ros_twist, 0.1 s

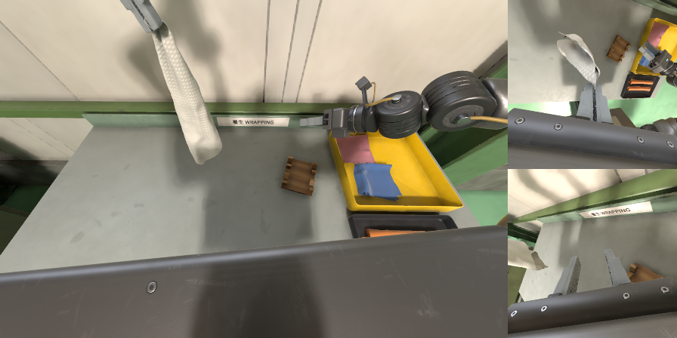R 492 -206 245, 56 61 -56, 39 -79 -47, 40. L 448 118 510, -1 -29 -96, -16 -94 29, 2. Base. Head -5 58. Camera 119 -7 603, 53 -5 -85, -9 -100 0

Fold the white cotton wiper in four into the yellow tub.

right_twist: {linear: {x: -0.023, y: 0.022, z: 0.003}, angular: {x: 0.10, y: -0.37, z: 0.39}}
right_gripper: {position: 0.040}
left_twist: {linear: {x: 0.003, y: 0.012, z: -0.010}, angular: {x: 0.20, y: -0.17, z: -0.58}}
left_gripper: {position: 0.000}
cmd_vel: {linear: {x: 0.000, y: 0.000}, angular: {z: 0.00}}
head: {pan: 0.00, tilt: 0.00}
